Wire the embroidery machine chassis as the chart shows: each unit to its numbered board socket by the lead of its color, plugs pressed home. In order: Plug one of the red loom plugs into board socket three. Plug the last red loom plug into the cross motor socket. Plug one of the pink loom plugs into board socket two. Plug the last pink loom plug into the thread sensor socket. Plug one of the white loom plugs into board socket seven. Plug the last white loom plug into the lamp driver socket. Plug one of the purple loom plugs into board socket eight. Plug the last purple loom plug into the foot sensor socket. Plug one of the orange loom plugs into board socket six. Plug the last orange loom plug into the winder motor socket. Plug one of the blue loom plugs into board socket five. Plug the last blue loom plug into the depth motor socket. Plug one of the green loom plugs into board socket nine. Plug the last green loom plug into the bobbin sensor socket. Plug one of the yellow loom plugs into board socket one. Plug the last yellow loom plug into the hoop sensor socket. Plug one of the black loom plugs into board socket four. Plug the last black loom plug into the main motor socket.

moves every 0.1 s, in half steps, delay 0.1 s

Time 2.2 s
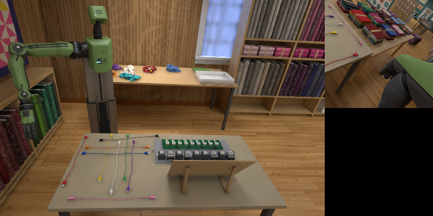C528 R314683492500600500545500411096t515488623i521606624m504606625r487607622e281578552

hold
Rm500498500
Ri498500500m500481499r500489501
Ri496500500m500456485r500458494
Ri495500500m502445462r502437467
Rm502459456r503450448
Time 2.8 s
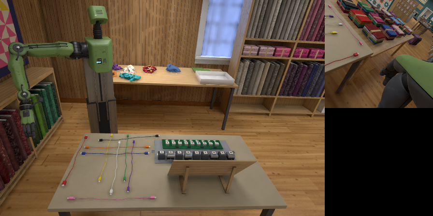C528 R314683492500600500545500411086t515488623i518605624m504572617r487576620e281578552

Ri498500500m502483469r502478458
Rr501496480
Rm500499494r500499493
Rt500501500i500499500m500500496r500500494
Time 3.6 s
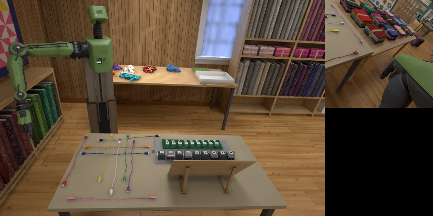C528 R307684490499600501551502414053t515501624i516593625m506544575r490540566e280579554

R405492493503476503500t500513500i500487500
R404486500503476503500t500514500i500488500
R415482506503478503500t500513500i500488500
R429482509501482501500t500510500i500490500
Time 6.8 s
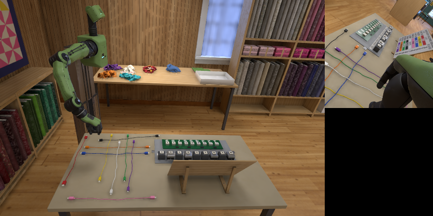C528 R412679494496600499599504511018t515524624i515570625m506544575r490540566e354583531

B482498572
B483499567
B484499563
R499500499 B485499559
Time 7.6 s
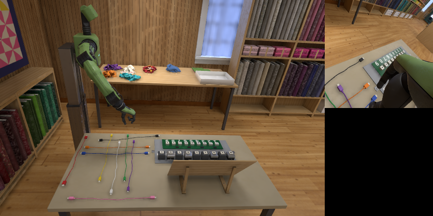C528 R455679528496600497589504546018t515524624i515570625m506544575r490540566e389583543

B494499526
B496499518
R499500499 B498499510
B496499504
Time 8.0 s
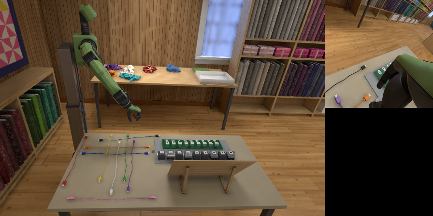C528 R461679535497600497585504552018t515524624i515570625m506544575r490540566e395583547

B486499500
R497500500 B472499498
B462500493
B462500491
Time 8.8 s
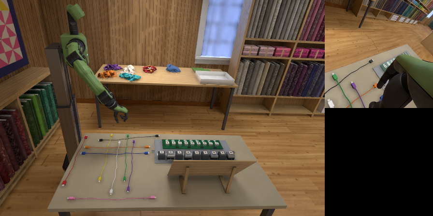C528 R440679529497600497586504551018t515524624i515570625m506544575r490540566e377583542

R503500500 B501500457
B500500445
B499500440
R494500500 B499500443
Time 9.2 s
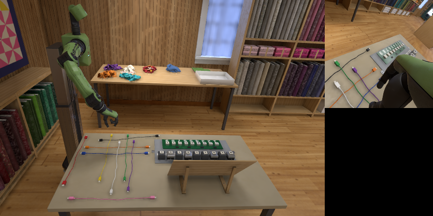C528 R423679513496600498592504539018t515524624i515570625m506544575r490540566e363583535

B500500454
B500500470
hold
R503498503
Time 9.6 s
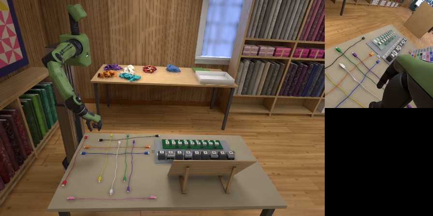C528 R404679501496600498596504527018t515524624i515570625m506544575r490540566e345583530

hold
hold
hold
hold
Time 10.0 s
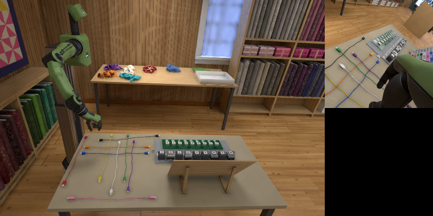C528 R405679501496600498596504527018t515524624i515570625m506544575r490540566e345583530

R500500500
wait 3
R500506500e500508500
R500518500e500520500
R500532500e500532500
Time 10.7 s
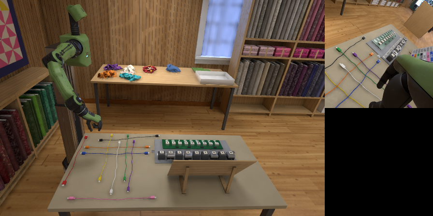C528 R405681501496600498596504527018t515524624i515570625m506544575r490540566e345585530

R500542500e500540500
R500552500e499544499
R501556499e497546500
R501552499e497544500
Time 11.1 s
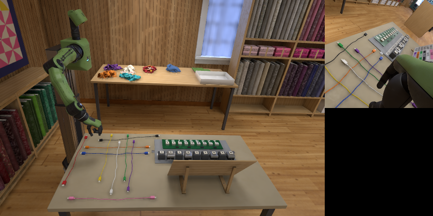C528 R405690502496600498596505527018t515524624i515570625m506544575r490540566e345592530

R503546500e500544500
R503546500e500544500
R503546497e500544500
R503548497e500544500
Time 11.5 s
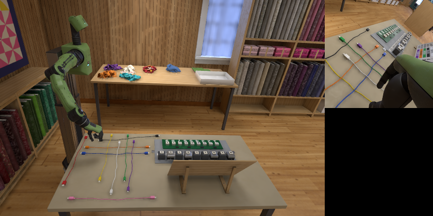C528 R405701502496600497596505527018t515524624i515570625m506544575r490540566e345602530

R501548499e500544500
R503546500e500544500
R501546499e500544500
R503546497e500544500
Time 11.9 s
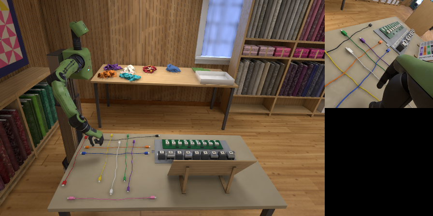C528 R405711502496600497596505527018t515524624i515570625m506544575r490540566e345612530

R503546497e500544500
R501538499e503542500
R503526500e503534500
R503512500e501516501
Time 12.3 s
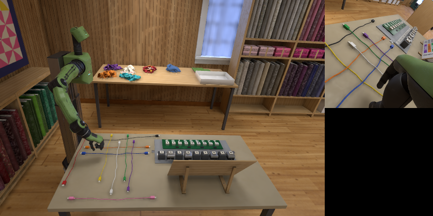C528 R405719501496600498596504527018t515524624i515570625m506544575r490540566e345622530

hold
hold
R481502471495502491500
R462504439486504483500
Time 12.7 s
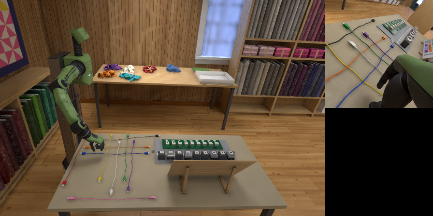C528 R405720501497600498596504527018t515524624i515570625m506544575r490540566e345624530

R442510418481506477500
R428514406477506475500
R424508399471506478500
R428496397465504483500
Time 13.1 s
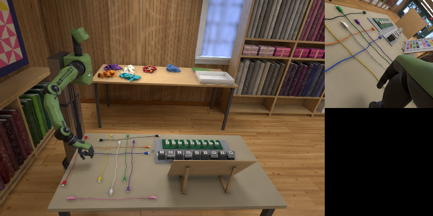C528 R392722481513598482597491523018t515524624i515570625m506544575r490540566e332634530

R435474396461500490500
R442456398459498495500
R445454404456500497500
R446468413456504500500
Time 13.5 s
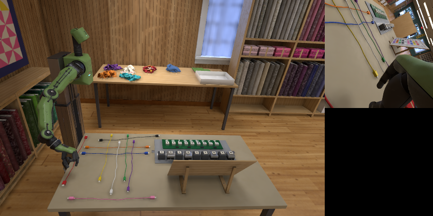C528 R377714455521585451596492526018t515524624i515570625m506544575r490540566e326643531

R463510447465508503500
R485548481474512505500
R497544497
R501516501496504501500
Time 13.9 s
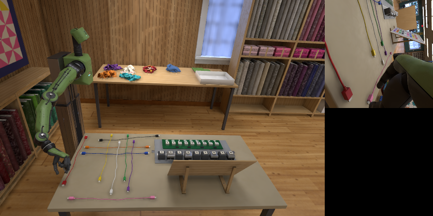C528 R371718447515575435598499522018t515524624i515570625m506544575r490540566e325647533

hold
hold
hold
hold
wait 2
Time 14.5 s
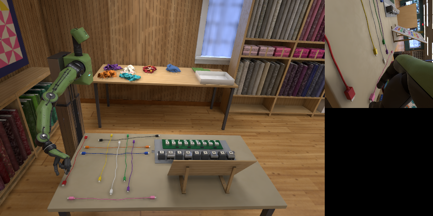C528 R372719447515574434598499521018t515524624i515570625m506544575r490540566e324649533

hold
R500520500492504500500
R499542499486510500500
R500556500484512498500
R501558501484512498500
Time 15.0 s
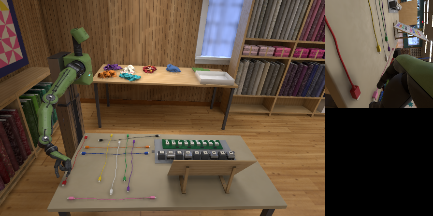C528 R371725447512570429599500516018t515524624i515570625m506544575r490540566e323652534

R503550503487512498500
R503538503490510498500
R501522501
hold
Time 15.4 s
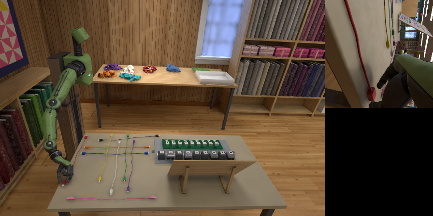C528 R372735447507563423600500509018t515524624i515570625m506544575r490540566e326663539

hold
hold
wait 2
R500502500
R499504499497502500500
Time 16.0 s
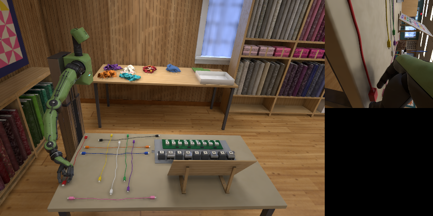C528 R372735447507563423600500509018t515524624i515570625m506544575r490540566e326664539

R499504499
R501504501
R500506500500502500500
R500504500
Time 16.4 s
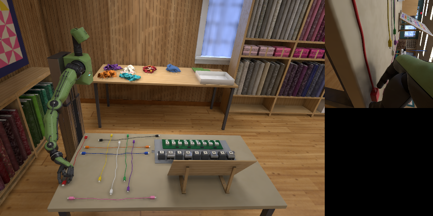C528 R372736447506562422600500507018t515524624i515570625m506544575r490540566e327665540

R500504500
R500504500497502500500
R500506503
R500508503
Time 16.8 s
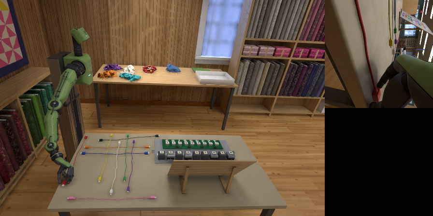C528 R372736447505561421600500506018t514524624i515570625m506544575r490540566e328666540

R500510503500502500500
R500500500500500500500
Rt503500500
hold
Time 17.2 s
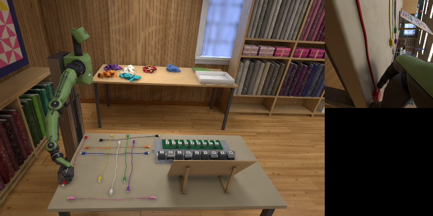C528 R372736447505561421600500506018t514524624i515570625m506544575r490540566e329667540

hold
hold
hold
R500500503501500501500
R500498503503500500500
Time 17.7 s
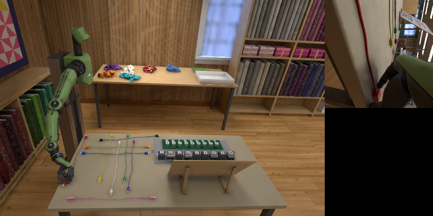C528 R372736447505561421600500506018t515524624i515570625m506544575r490540566e328666540

Rt502500501
R501500501t502500501
hold
hold
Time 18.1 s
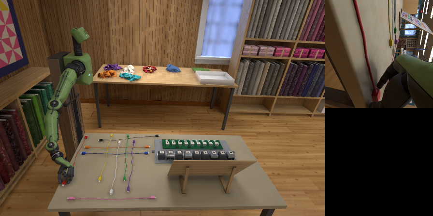C528 R372736447505562421600500506018t515523625i515570625m506544575r490540566e327666540

Rt501506500i500496500
Rt501507499
Rt500508499i500495500
Rt500506499i500495500
Ri500495500
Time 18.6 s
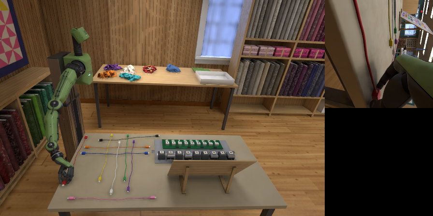C528 R372736447505562421600500506011t514529624i515567625m506544575r490540566e327666540

Rt501503500i501495500
Rt501503500i501494500
Rt500499500i500498499
Rt501504499i501494498m500500499r500500499
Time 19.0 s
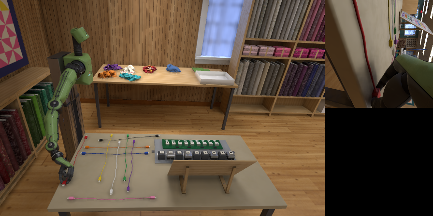C528 R372736447505562421600500506006t515532624i515563626m506544575r490540566e328666540

Rt501509497i502490496m500500497r500500497
Rt501507498i501494498
Rt501507498i501493498m500500497r500500497
Rt501505499i501495499m500500497r500500497
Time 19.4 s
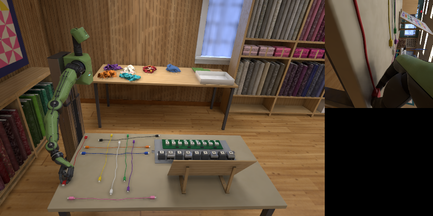C528 R372736447505562421600500506005t515533624i516561625m506544572r490540564e328666540

Rt501504499i501496499m500500497r500500497
Rm500500497r500500497
Rt501507498i501493498m500500497r500501498
Rt501513496i502488496m500500497r500501498
